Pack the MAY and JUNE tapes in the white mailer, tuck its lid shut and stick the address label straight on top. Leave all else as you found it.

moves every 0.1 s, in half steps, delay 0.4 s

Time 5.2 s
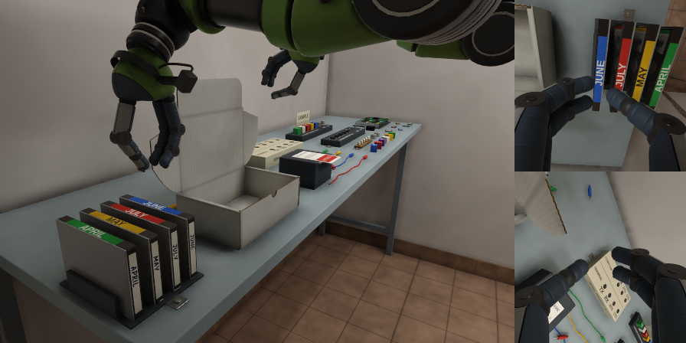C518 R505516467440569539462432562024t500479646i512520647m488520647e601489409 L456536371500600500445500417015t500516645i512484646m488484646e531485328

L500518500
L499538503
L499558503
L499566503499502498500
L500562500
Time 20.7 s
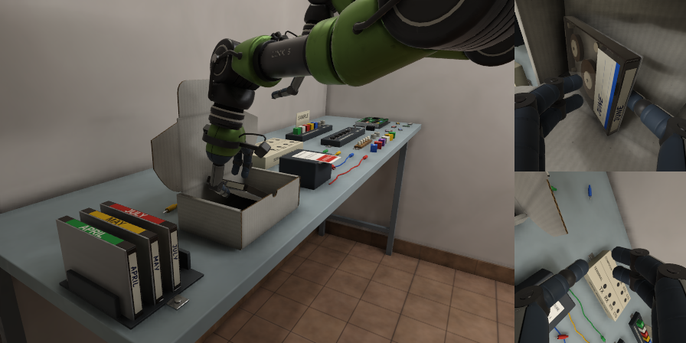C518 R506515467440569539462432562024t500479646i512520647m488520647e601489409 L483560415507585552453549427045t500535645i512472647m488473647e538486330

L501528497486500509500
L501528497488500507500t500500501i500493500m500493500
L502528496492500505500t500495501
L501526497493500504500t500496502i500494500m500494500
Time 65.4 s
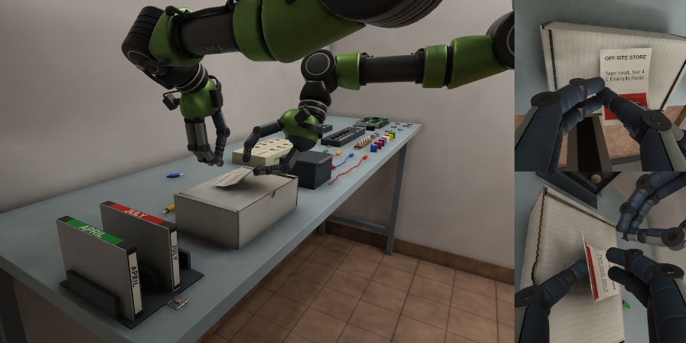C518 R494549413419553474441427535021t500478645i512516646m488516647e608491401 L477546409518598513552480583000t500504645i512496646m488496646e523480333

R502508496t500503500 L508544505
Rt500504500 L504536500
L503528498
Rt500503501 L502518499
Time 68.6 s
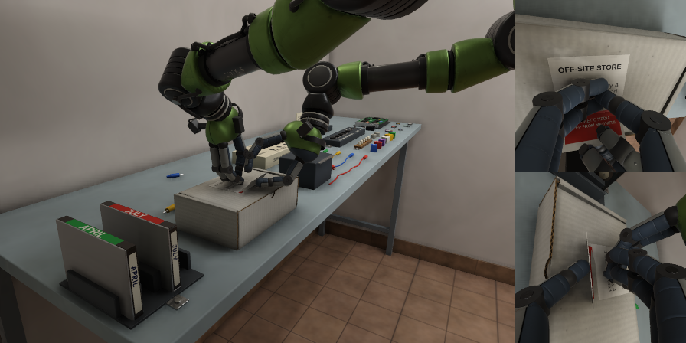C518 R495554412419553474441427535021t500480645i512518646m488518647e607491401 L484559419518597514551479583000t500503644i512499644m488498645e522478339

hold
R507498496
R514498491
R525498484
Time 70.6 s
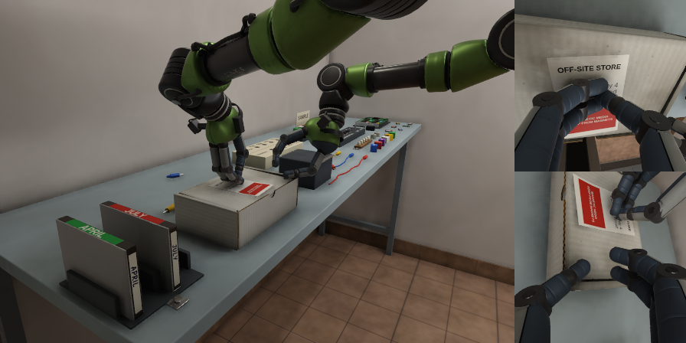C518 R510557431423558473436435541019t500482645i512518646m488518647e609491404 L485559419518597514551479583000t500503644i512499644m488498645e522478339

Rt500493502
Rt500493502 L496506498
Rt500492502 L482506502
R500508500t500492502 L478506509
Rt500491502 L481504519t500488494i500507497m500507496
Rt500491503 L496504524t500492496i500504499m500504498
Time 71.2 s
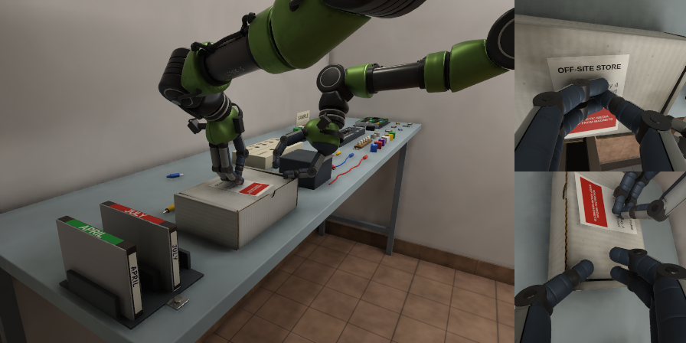C518 R511557431424559473436436542017t500484644i512518646m488518647e608491404 L485559419518597514552478583000t500503644i512500644m488498645e522478340

Rt500490503 L508504528498500501500t500497499i500501500m500501499
L523506521
Rt500489503 L534506509t500495498m500502499
L542506495i500503500m500503499
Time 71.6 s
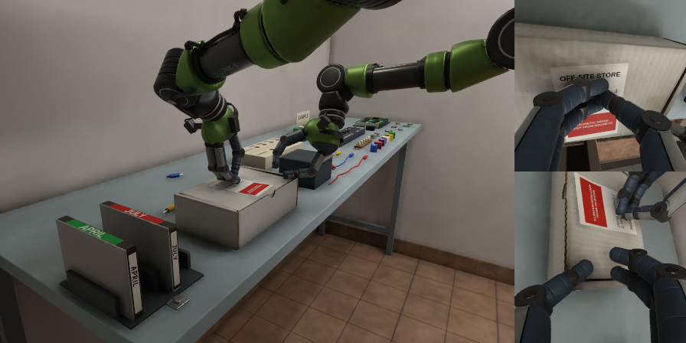C518 R510557431424559473436436542017t500484644i512518646m488518647e608491404 L482559420519597514552478583000t500503643i512500644m488498645e519475342

Rt500488503 L549506484t500493497i500504499m500504498
L551506475t500492496m500505498
Rt500488503 L551506473t500491496i500504499
R502510499501500502500t500487503 L547506470i500505498m500506497
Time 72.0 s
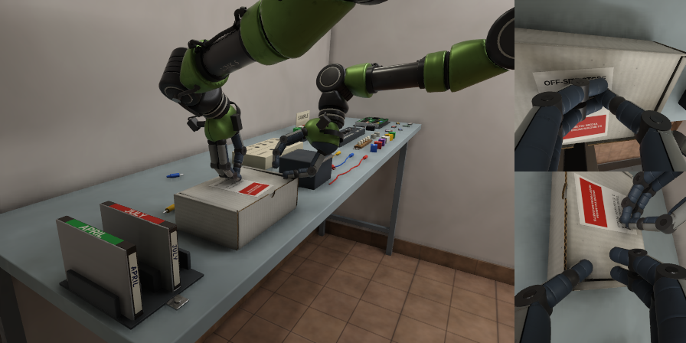C518 R510557431424559473436436542018t500483645i512518646m488518647e608491404 L484559424518597513552479583000t500504644i512499644m488497645e519474344

L542506469t500490495i500506498m500506497
L530506469t500490495m500507497
R502510499t500486504 L517506470t500489494i500507497
L504506472t500488494m500508497
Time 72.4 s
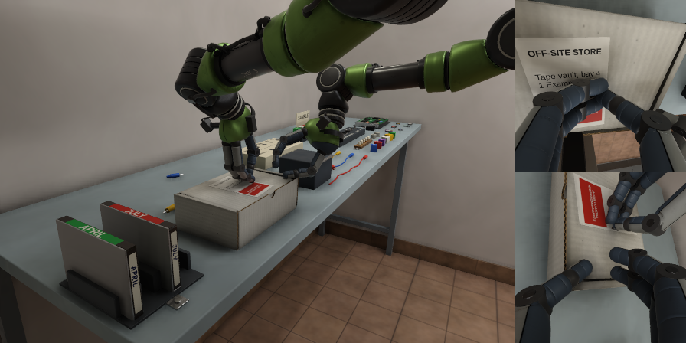C518 R510557431424559473436436542018t500483645i512518646m488518647e608491404 L491559421518597513552479583000t500503644i512499644m488497645e527480338

L496506472t500487493i500508496m500508496
Rt500486503 L492506472m500509496
L491506470
Rt500485503 L489506471t500487493
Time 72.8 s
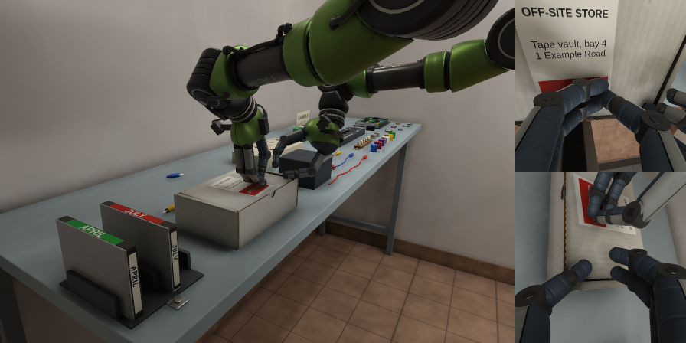C518 R510557431423558473436436542019t500482645i512518646m488518647e608491404 L497559417518597514552479583000t500503644i512500644m488498645e532484333

L487506472
L484506475
L484506475
Rt500484503 L480506479
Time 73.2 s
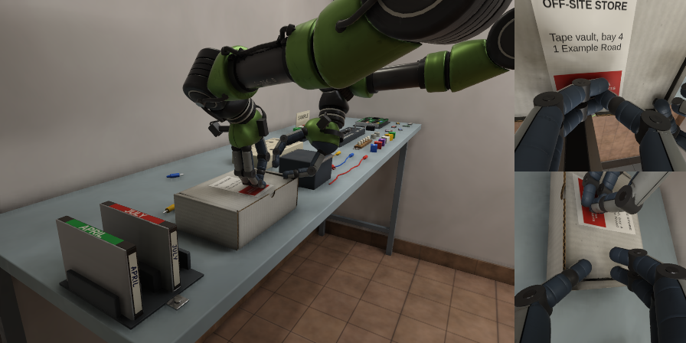C518 R510557431423558473436436542019t500482645i512518646m488518647e608491404 L496559413518597514552479583000t500503644i512500644m488498645e533485330

L475506487
L467506497
L460504508
Rt500484503 L454504517
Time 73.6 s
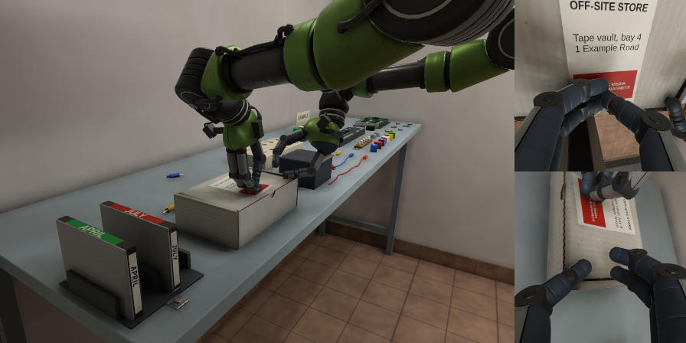C518 R510557431423558473436435542019t500482645i512518646m488518647e608491404 L493559409518597514552479583000t500503644i512500644m488498645e533485329

L453504523
L452506525
Rt500483503 L454506524
L462504526i500508497
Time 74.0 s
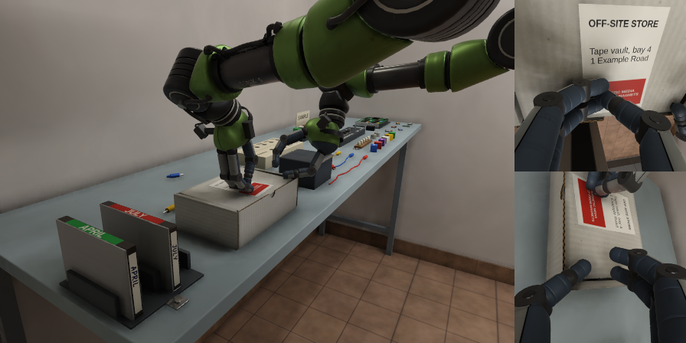C518 R510557431423558473436435542019t500482645i512518646m488518647e608491404 L489559408519597513552479583000t500503643i512500644m488498645e529484330

L478504525
L494506528
L504506528
L508504524
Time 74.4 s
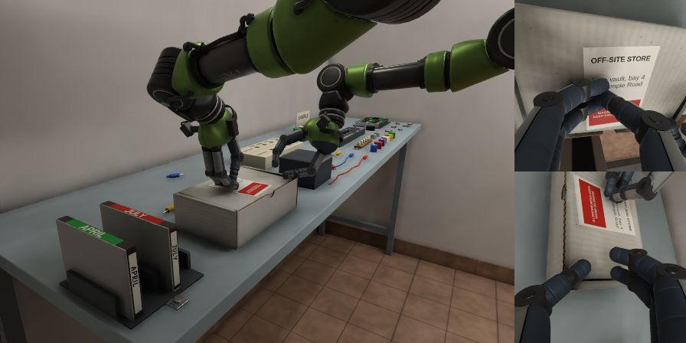C518 R510557431423558473436435542020t500481645i512518646m488518647e608491404 L481559412519597513552479583000t500502643i512500644m488498645e522479336

hold
hold
Rt500483503 L504506502
hold
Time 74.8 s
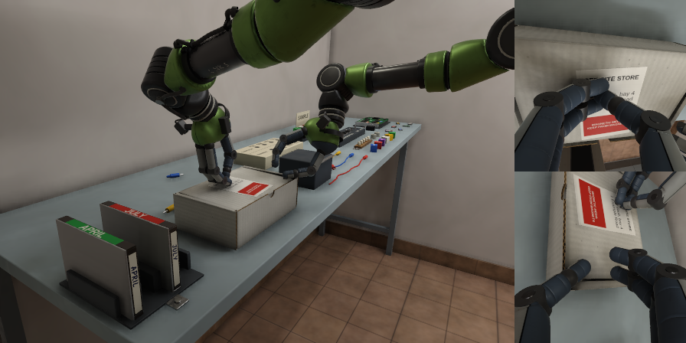C518 R510557431423558473436435542020t500481645i512518646m488518647e608491404 L478559417518597513552479583000t500502643i512500644m488498645e518475341

hold
R503490498 L504484500
R504466500t500480502i500503500m500503500 L503460498
R518442510503500505500t500481502 L501436483502500503500t500493496i500504498m500504497
R534428521507500512500t500485500i500504500m500505500 L497420462505500508500t500501500i500497500m500498500
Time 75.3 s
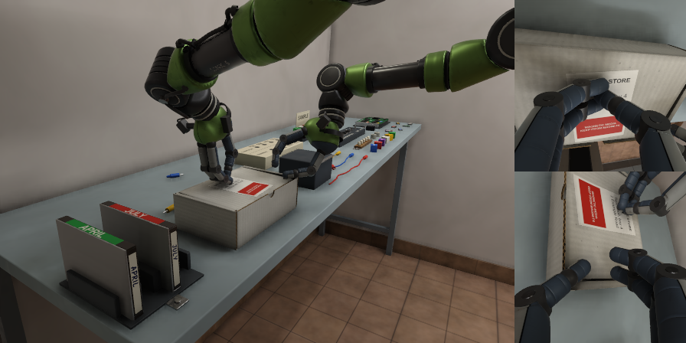C518 R510557431423558473436435542020t500481645i512518646m488518647e608491404 L479559419518597513552479583000t500502643i512500644m488498645e517474342

R556426536513500520500t500501499i500506500m500506500 L496424434510500515500t500513502i500486502m500487502
R569434546518500524500t500507498i500507500m500507500 L492430415513500518500t500508502i500492502m500493502
R568448547517500523500t500509498 L488438406516500521500t500515502i500485502m500487502
R554462541514500519500t500506499 L486444407514500522500t500505500i500495500m500496500
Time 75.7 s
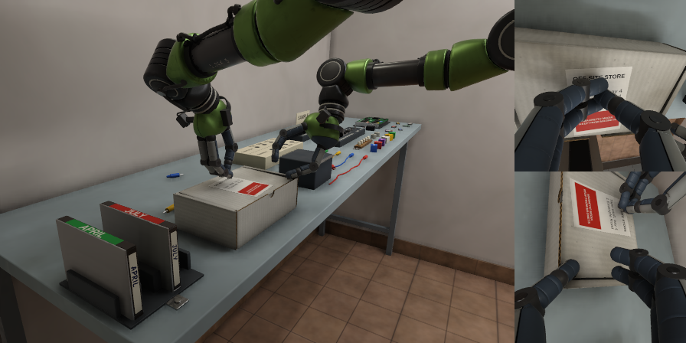C518 R511553432423558473436435542037t500465648i512520646m488520647e610491403 L479554419518597513552479583000t500502643i512499645m488498645e520477340

R531478527 L487452419512500519500t500511500i500489500m500489500
Rt500502500 L490462435510500515500t500508500i500491500m500491500
L495476458
R502500499
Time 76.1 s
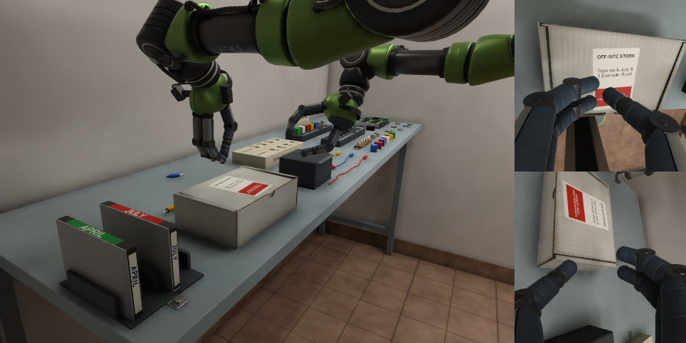C518 R521541439417551478445425536042t500467646i512526647m488526647e618491397 L477542407509598520554479582006t500512645i512489647m488489647e530485327

hold
hold
hold
hold
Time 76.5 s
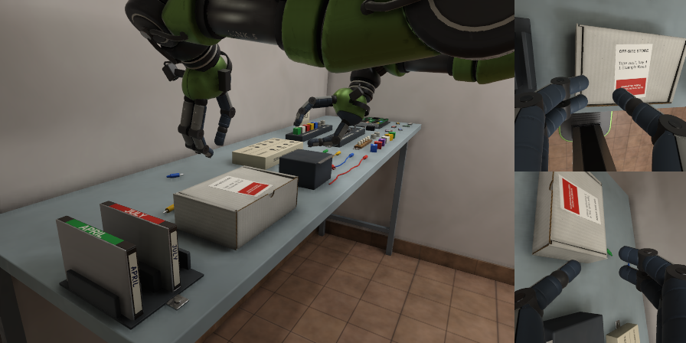C518 R524538443414547479448421533040t500471646i512528647m488528647e619491395 L475535395499597526556479580027t500523645i512478647m488478647e537488318

hold
hold
hold
hold
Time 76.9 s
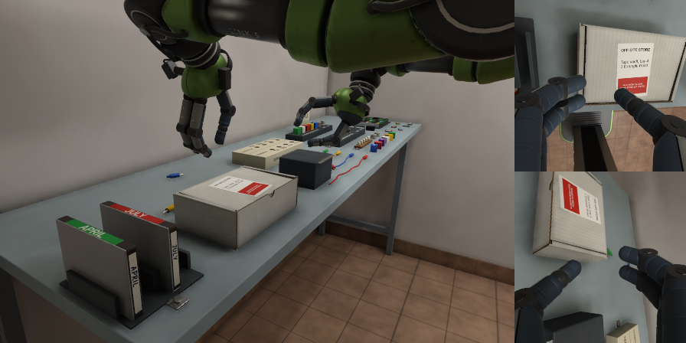C518 R524538443414547479448421533040t500471646i512528647m488528647e619491395 L475534394499596526556479580030t500524646i512477647m488477647e538488318

hold
hold
hold
hold
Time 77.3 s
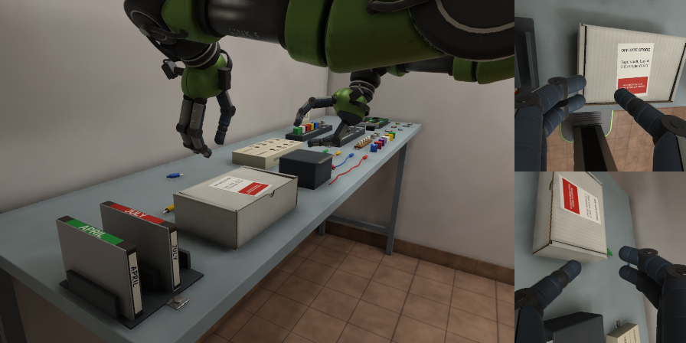C518 R524538443414547479448421533040t500471646i512528647m488528647e619491395 L475534394499596526556479580030t500524646i512477647m488477647e538488318

done
